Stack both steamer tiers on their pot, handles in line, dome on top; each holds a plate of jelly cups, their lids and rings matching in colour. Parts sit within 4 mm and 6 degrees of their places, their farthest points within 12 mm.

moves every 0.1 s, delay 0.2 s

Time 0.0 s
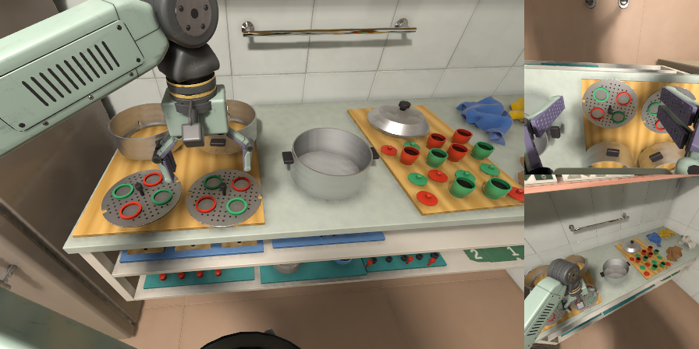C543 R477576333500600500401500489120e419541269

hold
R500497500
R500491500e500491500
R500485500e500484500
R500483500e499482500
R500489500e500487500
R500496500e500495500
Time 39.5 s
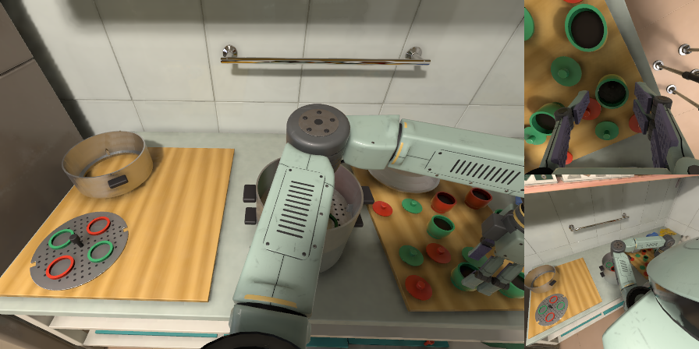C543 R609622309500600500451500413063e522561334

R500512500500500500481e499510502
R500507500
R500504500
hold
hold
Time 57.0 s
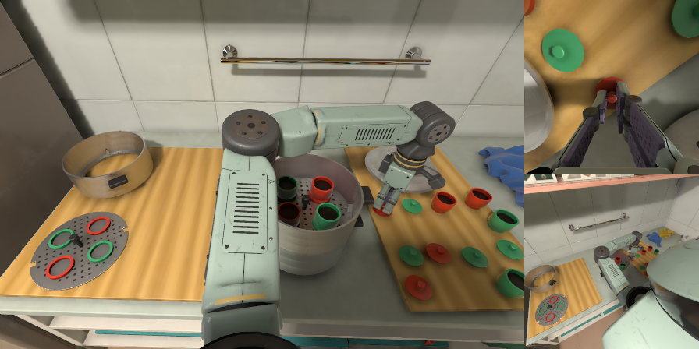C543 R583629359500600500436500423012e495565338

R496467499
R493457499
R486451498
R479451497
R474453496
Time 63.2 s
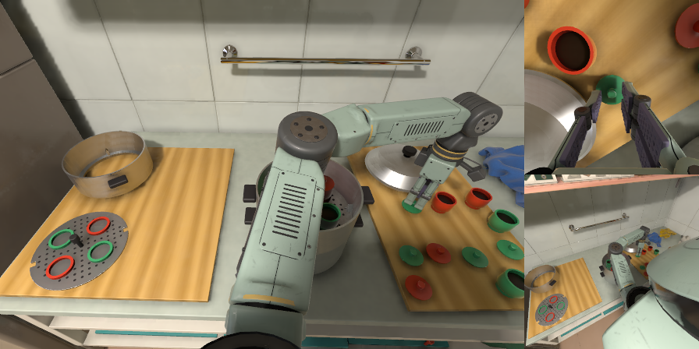C543 R604627361500600500436500423029e518565335

R500504500
hold
hold
hold
hold
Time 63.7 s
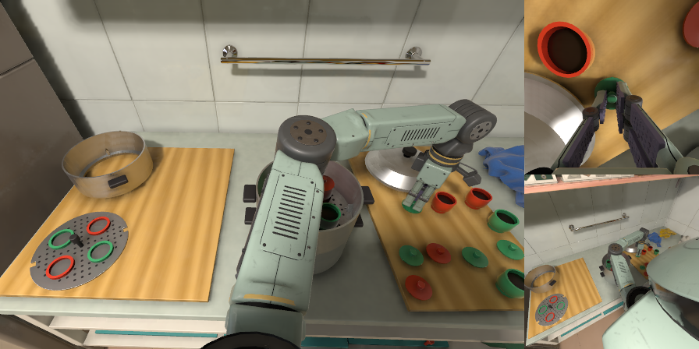C543 R604630362500600500436500423013e518567336

R500500500500500500495
hold
hold
R499492500
R497482499500500500504
R487469498
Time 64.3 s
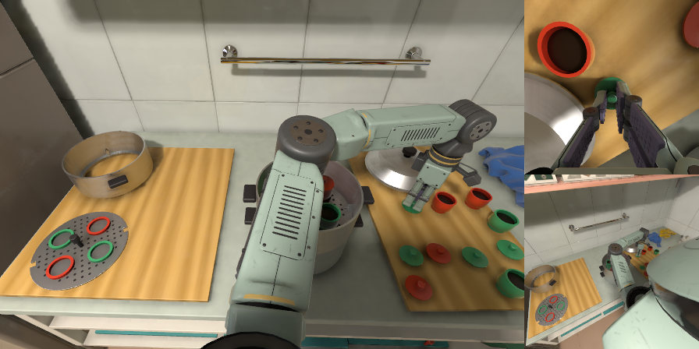C543 R604629362500600500436500423012e518567336

R475462498
R465460498
R461462496
R459463496
R459463496
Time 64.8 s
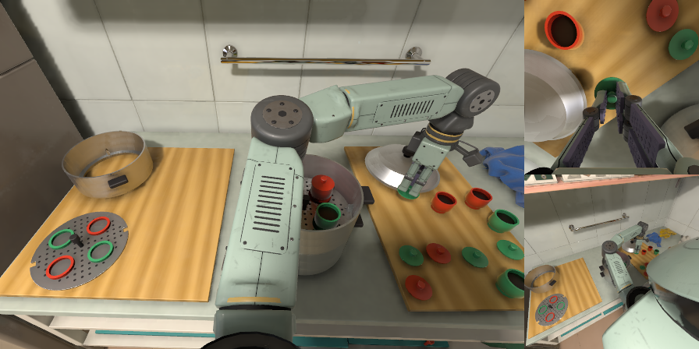C543 R593612360500600500436500423013e508558336

R459463495
R458463495
R457466496
R455469496
R450476495
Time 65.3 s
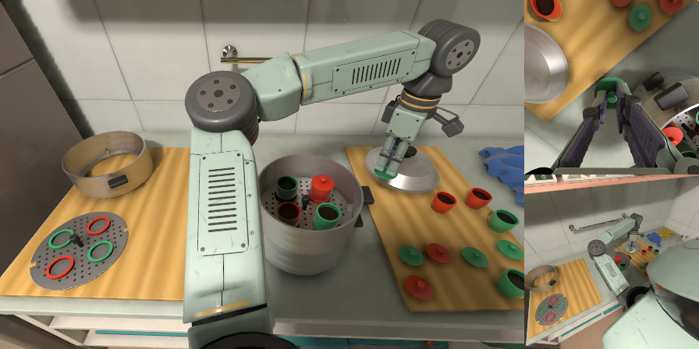C543 R571592358500600500436501423013e487548332

R448485495
R446494495
R445498495
R445500494
R445502494
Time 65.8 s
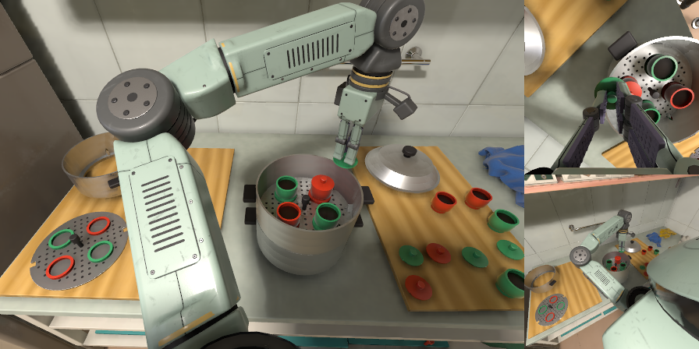C543 R543583355500600500436500423013e464544324

R449508495
R456515496
R472519498
R488518499
R497511500
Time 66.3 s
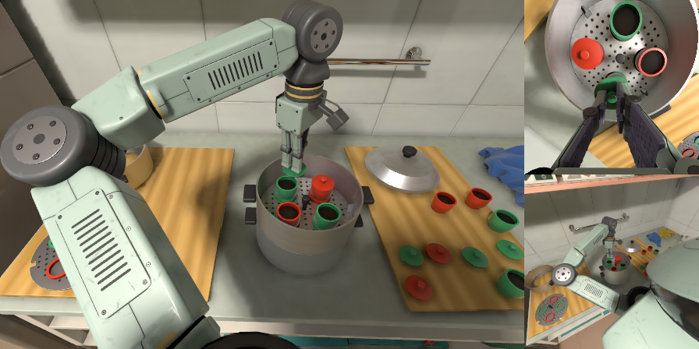C543 R517587353500600500436500423013e441549312

hold
hold
hold
R500504501
R500508501
R500511501
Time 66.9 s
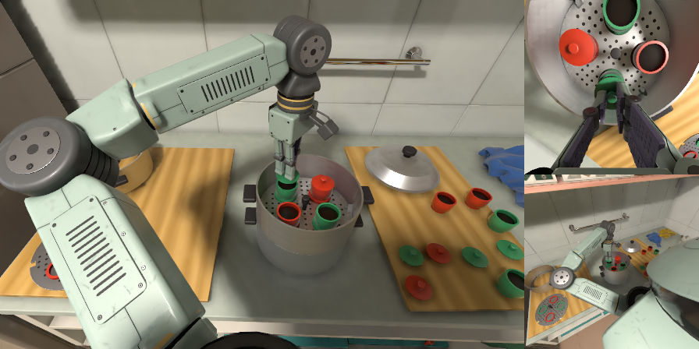C543 R515591353500600500436500423013e438552311

R500512501
R500511500
R500508500500500500516
R500504500
hold
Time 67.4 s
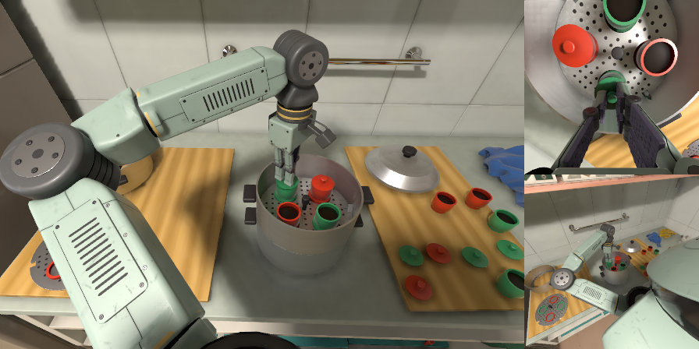C543 R515596353500600500436500423013e438555311

hold
hold
hold
hold
hold
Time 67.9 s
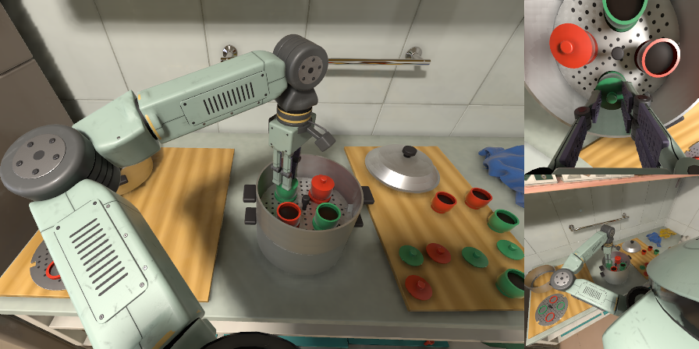C543 R515597353500600500436500423029e437556311

R500493500
R501484499
R509476496
R519473493
R531481488
R542490484e525483513
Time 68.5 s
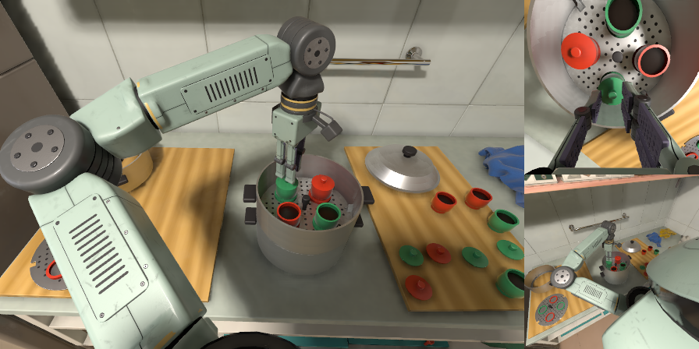C543 R517590352500600500436500423029e439552311

R548497481
R548499481
R548500482
R547500482
R548501481
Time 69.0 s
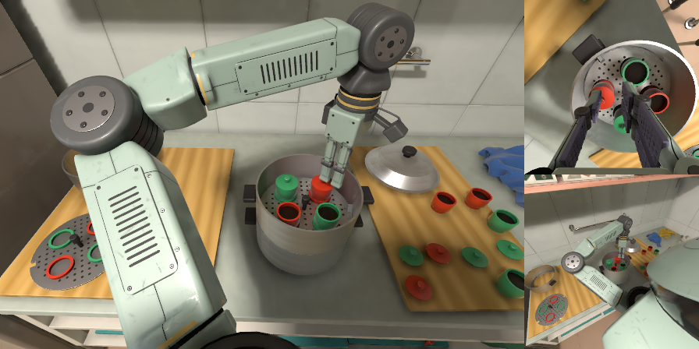C543 R541586343499600500436499423029e454544319

R548502481e540500517
R545506483e539510519
R541512484e535510515
R537523486e532509511
R533532487e528511510
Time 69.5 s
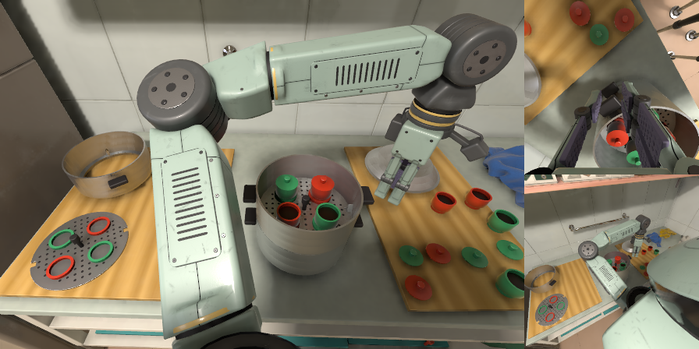C543 R566588333499600499436499423029e475542328

R530539488
R529541489
R525541491
R521540492
R514531495
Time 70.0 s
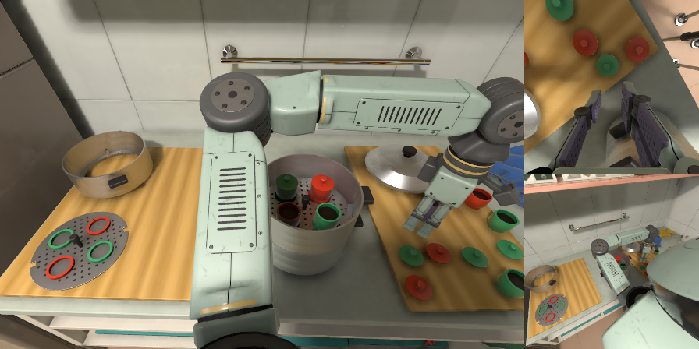C543 R583606326499600500436499423029e492548333

R506520497
R501509499
hold
hold
hold
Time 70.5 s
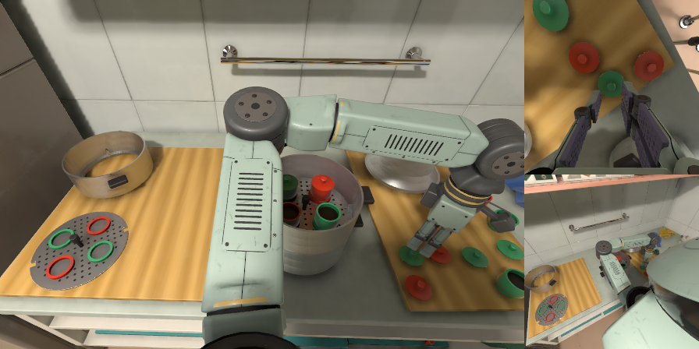C543 R588618324499600500436499423029e498554335

R500506500
R500513500
R500519500
R500521500
R500517500
R500512500500500500479
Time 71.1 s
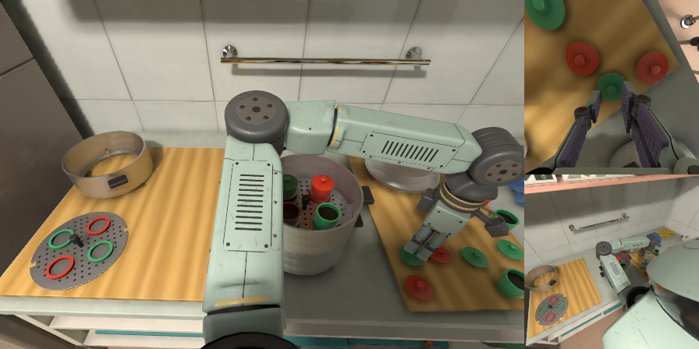C543 R588623324500600500436499423029e498557336

R500507500
R500504500
hold
hold
hold
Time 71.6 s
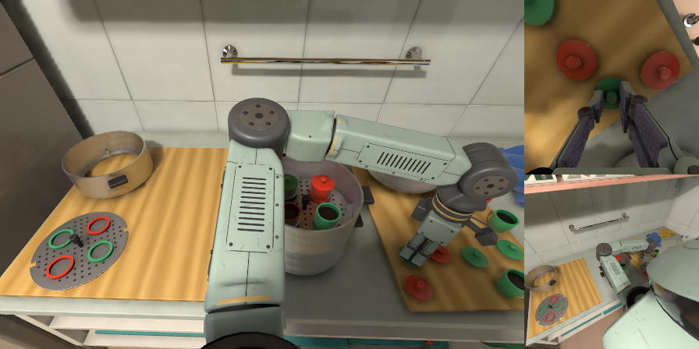C543 R588629324500600500436499423018e499560337

hold
hold
R500492500500500500504
R500481500
R496467501
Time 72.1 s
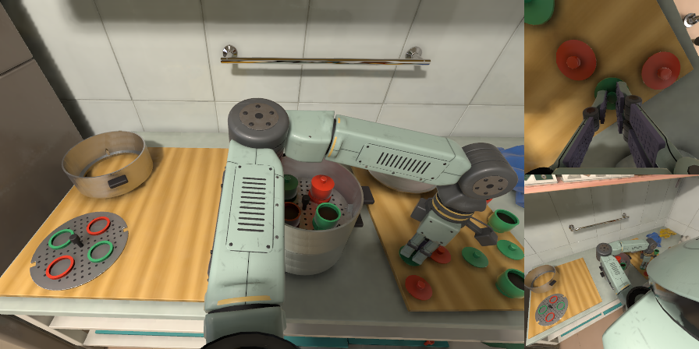C543 R588629324500600500436499423012e499560337

R490456502
R482452503
R475453503500500500500
R470455504
R467456505
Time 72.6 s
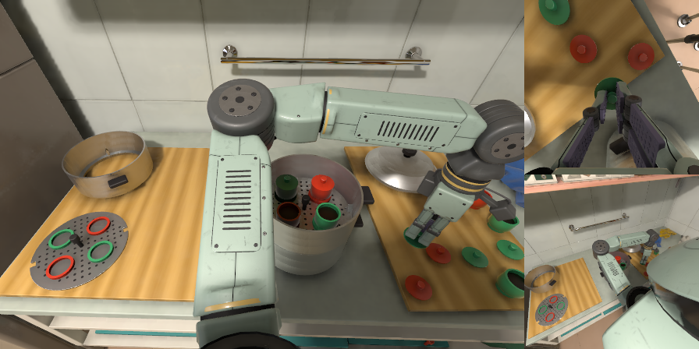C543 R582609325500600500436500423012e493551334

R467458504
R466461505
R465471505
R462481505
R455491506
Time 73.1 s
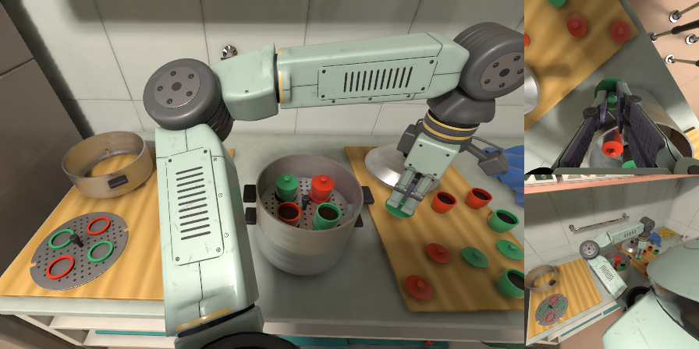C543 R565586328501600500436500423012e477542328

R450499507
R450508507
R457515506
R473519504
R487518502
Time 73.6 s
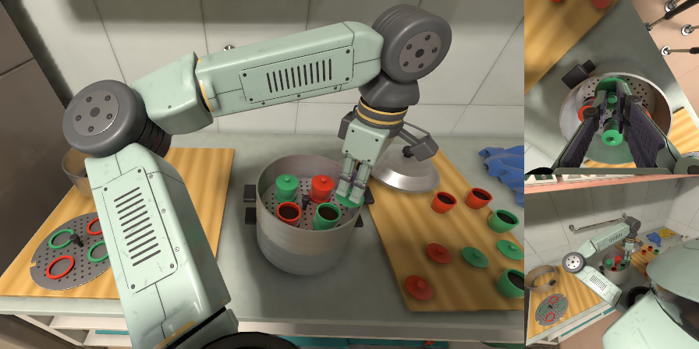C543 R540585331501600500436500423012e455546321

R497511501
hold
hold
hold
R500504500
R500509500
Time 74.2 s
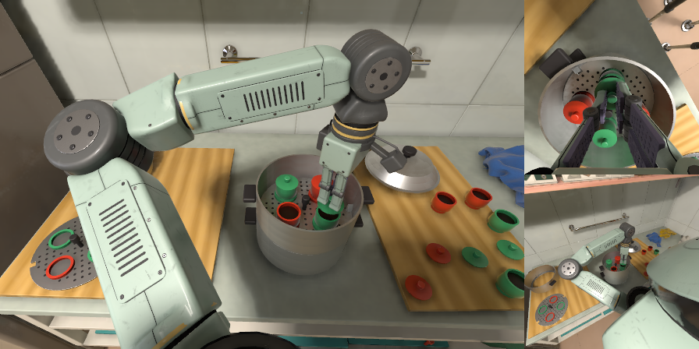C543 R535591332500600500436500423012e448551318

R501511500
R501512499
R500510499
R500508500500500500516
hold
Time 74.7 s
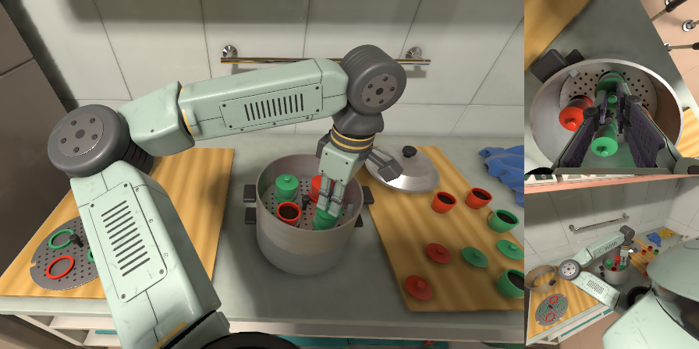C543 R535596332500600500436500423012e448553319

hold
hold
hold
hold
hold
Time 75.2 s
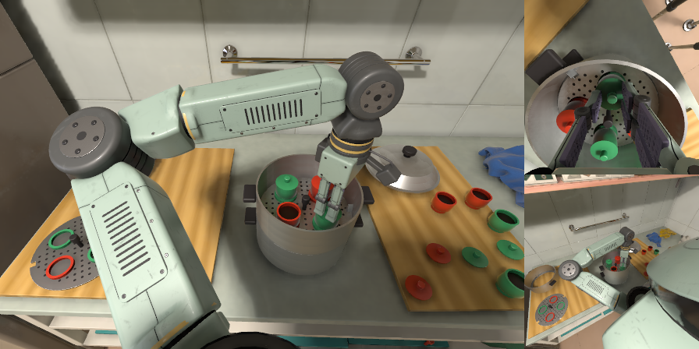C543 R535597332500600500436500423028e447554319

hold
R500492500
R502483499
R510475494
R521473489
R535481482
R544494477
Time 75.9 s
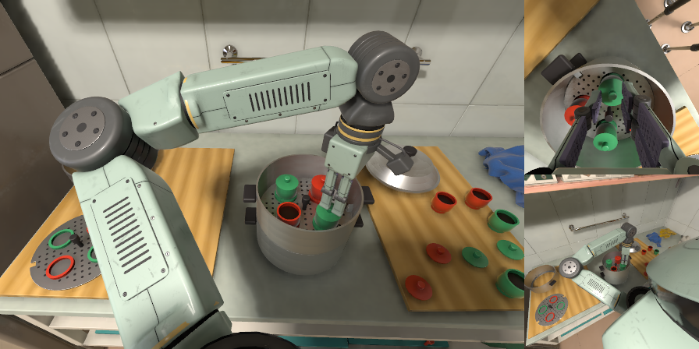C543 R538589330500600500436500423028e450550319

R548506475
R546515476
R542524478e540502515
R538531480e540519520
R537537481e540525520
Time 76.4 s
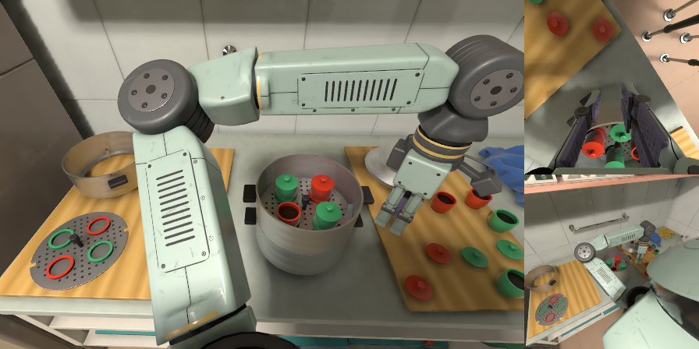C543 R561590318499600500436499423028e470542326

R534539482
R532540483
R527538486
R518531491
R508522496
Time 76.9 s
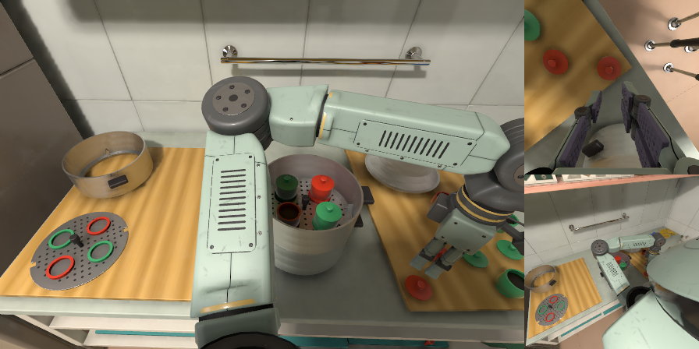C543 R580610308499600500436499423028e492550334

R502511499
hold
R500501500
hold
R500500500
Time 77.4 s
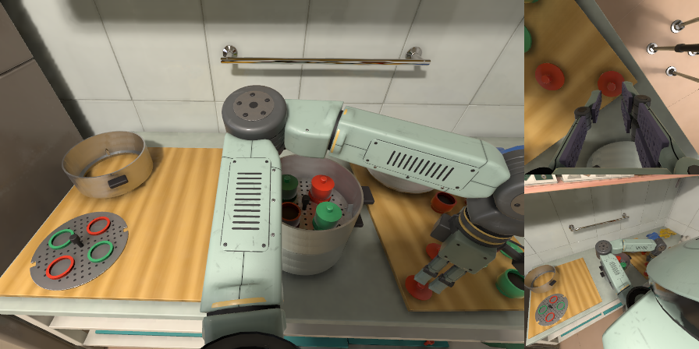C543 R583618306500600500436500423028e498554335

hold
R500503500
R500509500
R500516500
R500520500
R500519500
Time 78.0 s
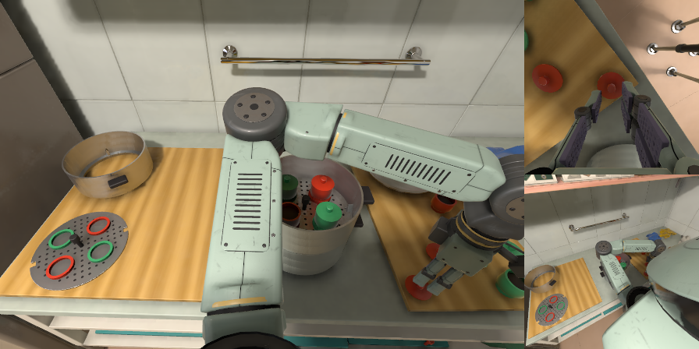C543 R583621306500600500436500423028e498555335

R500515500
R500510500500500500480
R500505500
R500502500
hold
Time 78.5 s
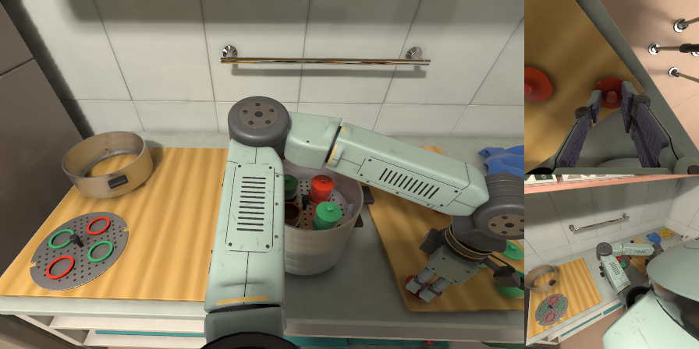C543 R583629306500600500436499423025e499559336

hold
hold
hold
R500500500500500500495
R500500500500500500504
hold
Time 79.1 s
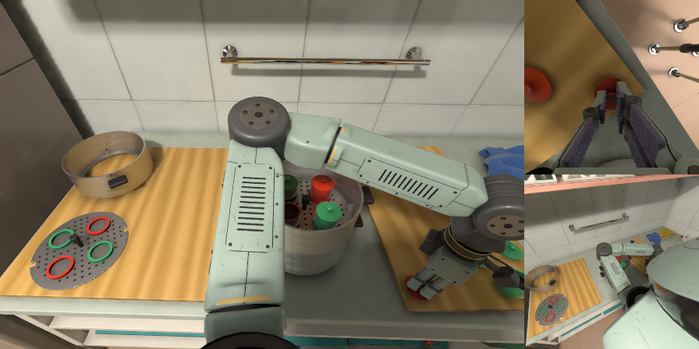C543 R583629306500600500436500423012e499559337

hold
R500492500
R498481501
R490469504
R481460507
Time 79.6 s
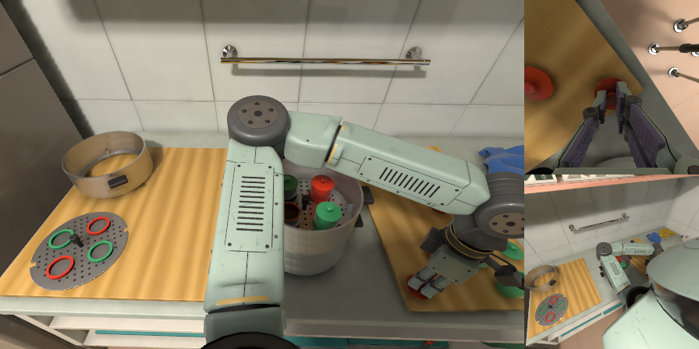C543 R583627306500600500436500423012e499558336

R474456510500500500500
R470456512
R468457512
R467458512
R466458513
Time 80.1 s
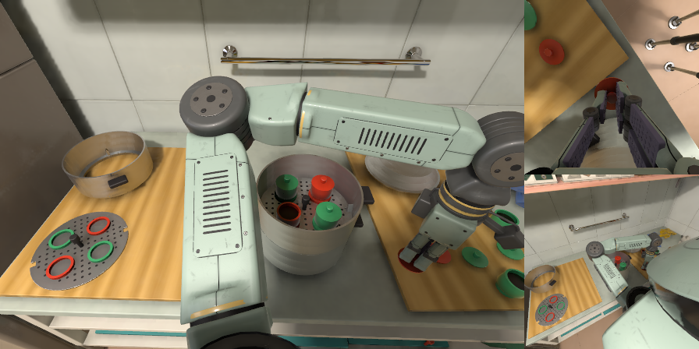C543 R571605311501600500436500423012e485550333

R464460514
R459467515
R455477517
R451487519
R450495519e455504475
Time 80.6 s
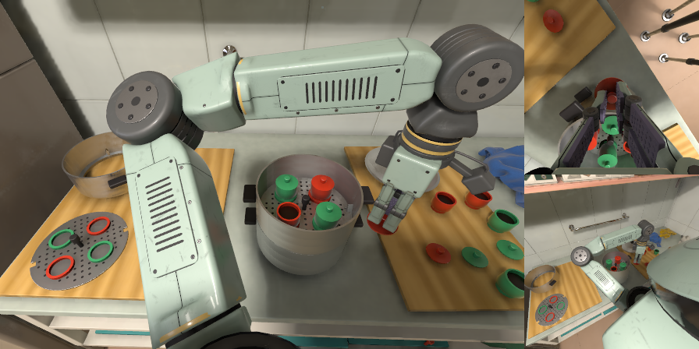C543 R551585318501600500436500423012e466545326

R448499520e454504470
R448501520e457503467
R452509518e462504468
R458515516e468502469
R474519510e480498476
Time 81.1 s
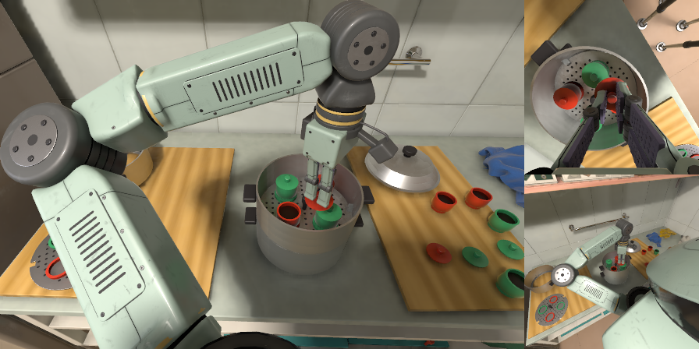C543 R524583329501600500436500423012e442548312

R488518505e490499487
R497510501e496501496
hold
hold
hold
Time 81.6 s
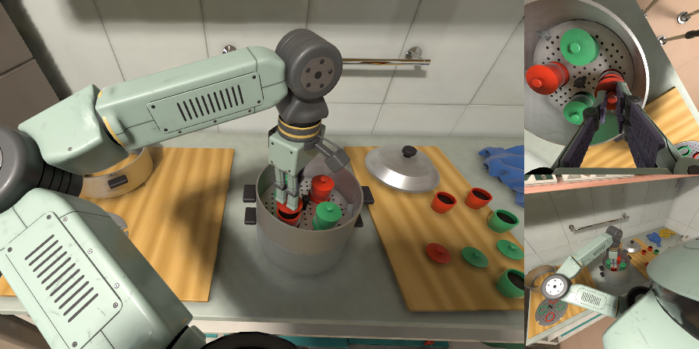C543 R514591332500600500436500423012e432549302

R501504501
R500509501
R500512500
R500512500
R500510500
R500508500500500500516
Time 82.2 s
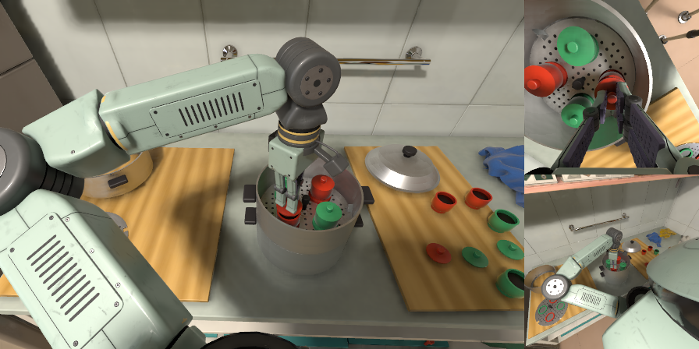C543 R514594332500600500436500423012e431551302

hold
hold
R500500500
hold
hold
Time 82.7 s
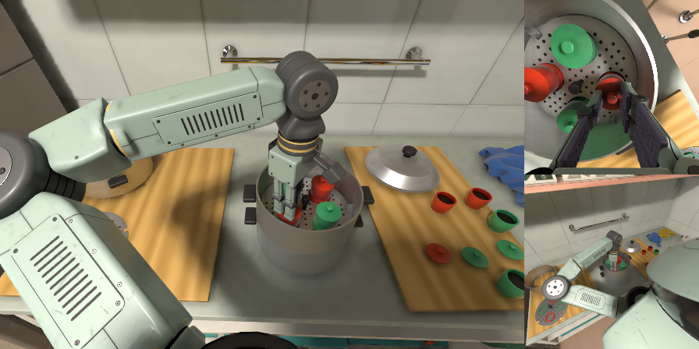C543 R514597332500600500436500423028e431552302

R500492500
R498483501500500500504
R490476503500498500500
R478473506500496500500
R464481510500495500500
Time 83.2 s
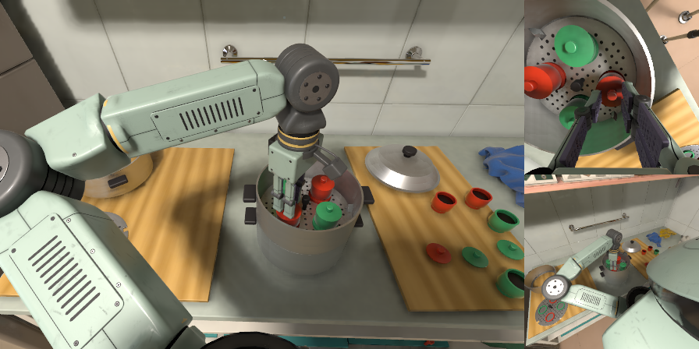C543 R514594332500600500436500423029e431551302

R454492513500493500500e480498468
R448498515500492500500e480493461
R447500515500492500500e482499465
R447503515500492501500e485505472
R447505515500492501500e489496470
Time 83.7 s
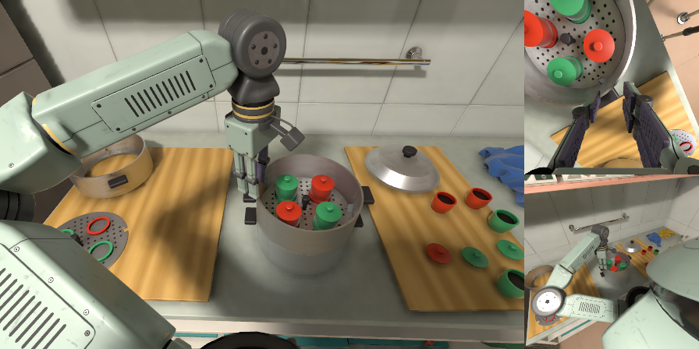C543 R494586338501600500445500417033e423549288

R448505515500492501500e491495472
R448506514501492501500e492503480
R449508514500493501500e492509485
R449508515500493501500e494508489
R449507515500492501500
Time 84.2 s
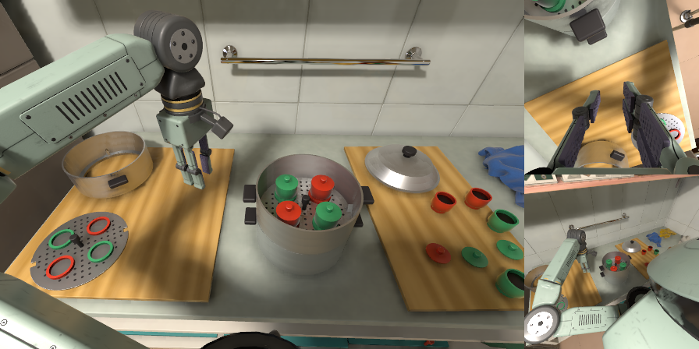C543 R466588346500600500458500409033e416550274

R448507515501492500500
R449507515501492500500
R449508515500492501500e501496498
R450507515500492501500e503491500
R449507515501492501500e502497505
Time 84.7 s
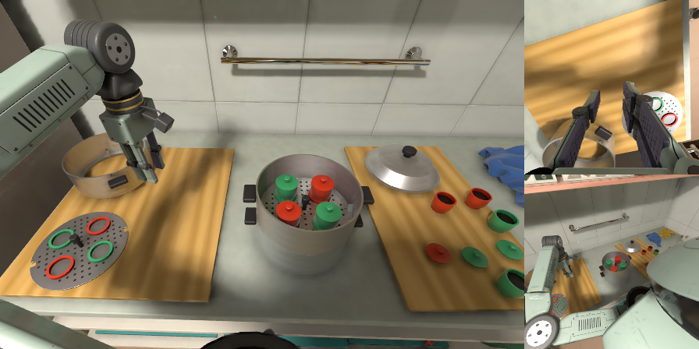C543 R438592354501600500471500404033e414554270

R449507516501492501500e502503510
R450507516500492501500
R449507516500492501500
R450508516501493501500
R452511515501493501500
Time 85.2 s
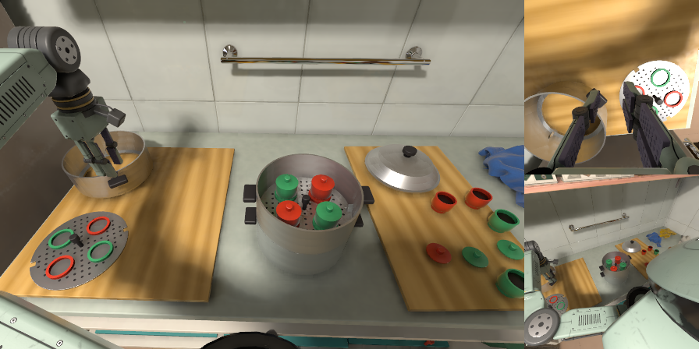C543 R410596362501600499486499401033e415553274

R456514514501493501500
R471516510500495501500
R486515506
R496509504
R499503502501500501500
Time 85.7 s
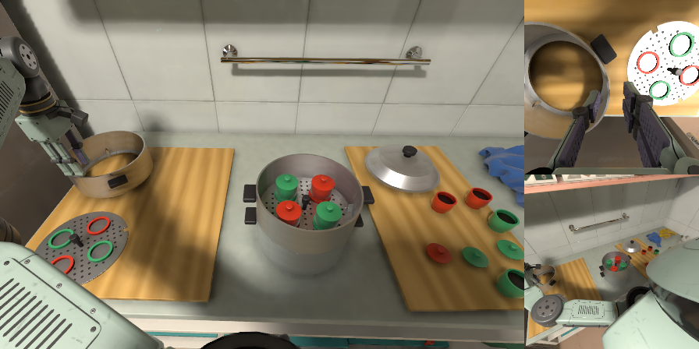C543 R386602368501600499499499400033e419558286

hold
hold
R501508501
R501518501
R500527501
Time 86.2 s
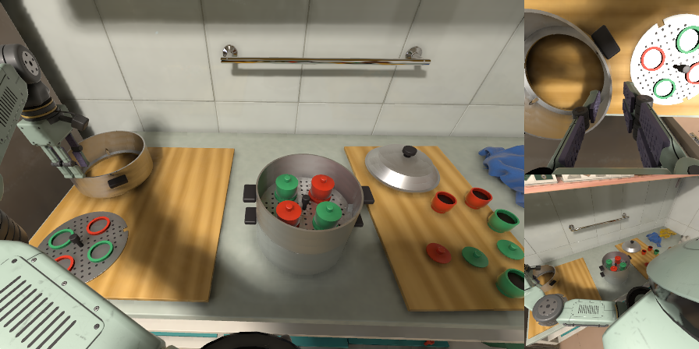C543 R385604369500600500499500400033e419559287

R500531501
R501526501
R500517500500500500468
R500508500
R500503500
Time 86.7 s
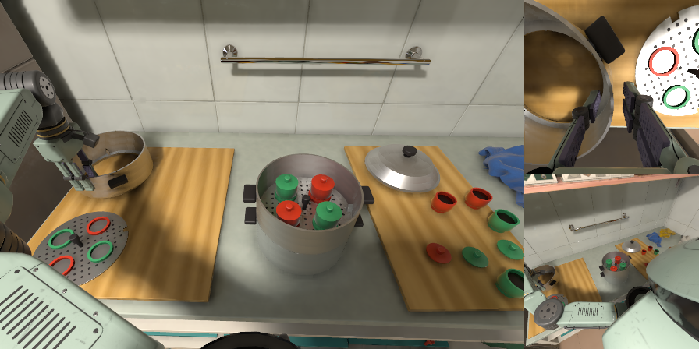C543 R385617370500600500499500400033e417565286

R500501500
hold
hold
hold
hold
